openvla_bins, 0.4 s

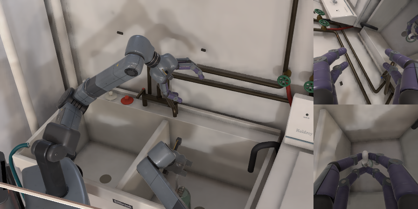R 89 252 1872, 27 28 92, 88 31 -35, 8, tips 22 -14 174, 22 13 174, -22 6 175, -22 -6 175. L 118 -75 1762, 70 46 55, -66 72 23, 103, tips 22 61 176, 22 -62 176, -22 -61 176, -22 61 176. Camera 1699, -6 -77 -63

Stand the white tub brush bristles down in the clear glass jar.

131 152 148 128 127 129 0 128 128 128 128 128 128 128 128 128 128 128 128 128 128 128 128 128 128 175 128 128 128 128 128 128 128 128 128 128 128 128
